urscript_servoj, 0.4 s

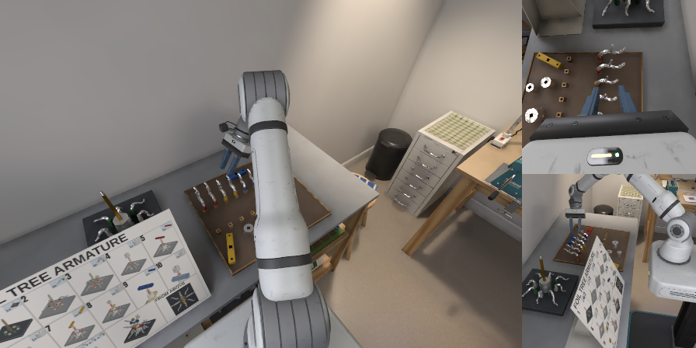R joints 28 54 79 30 75 42, 604 -165 125, -12 60 -79, 99 12 -5, 34. Torso joints 529. Base. Camera -10 105 781, 57 -39 -72, -57 -82 0
servoj([0.4844, 0.9414, 1.3731, 0.5203, 1.3161, 0.7260])
rq_move(176)
set_torso([0.529])
set_base([0.000, 0.000, 0.0000])

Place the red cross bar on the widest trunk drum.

servoj([0.6414, 0.9834, 1.3023, 0.4757, 1.2987, 0.7074])
